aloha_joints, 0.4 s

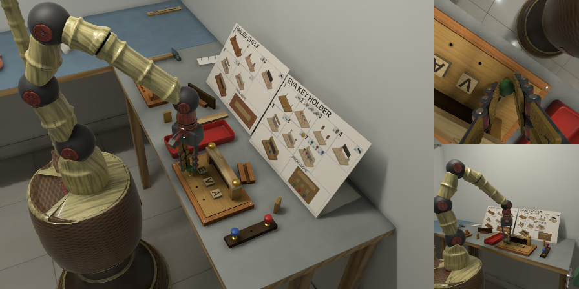R joints 28 -16 29 116 0 51 -65, 365 -179 73, 0 0 -100, -60 80 0, 23. Torso joints 98. Base. Camera 44 -1112 1073, 30 67 -68, 91 -42 0
[0.496, -0.273, 0.510, 2.021, 0.004, 0.884, -1.140, 0.17, 0.098, 0.000, 0.000, 0.000]

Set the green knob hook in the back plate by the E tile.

[0.500, -0.275, 0.510, 2.026, 0.006, 0.879, -0.195, 0.00, 0.098, 0.000, 0.000, 0.000]
